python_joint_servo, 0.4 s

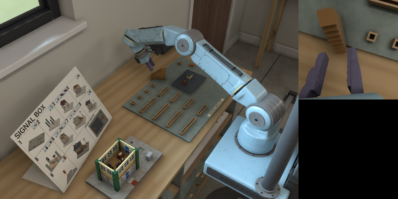R joints 10 65 13 49 -63 115 -61, 667 -111 90, -44 -21 -87, -43 90 0, 32. Torso joints 543. Base. Camera -74 943 1062, 43 -60 -68, -82 -58 0
arm.servo_j([0.183, 1.139, 0.227, 0.853, -1.105, 2.007, -1.072])
arm.gripper.move(0.032)
torso.move(0.543)
base.move(0.000, 0.000, 0.000)

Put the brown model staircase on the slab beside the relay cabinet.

arm.servo_j([0.188, 1.177, 0.209, 0.802, -1.112, 2.033, -1.094])
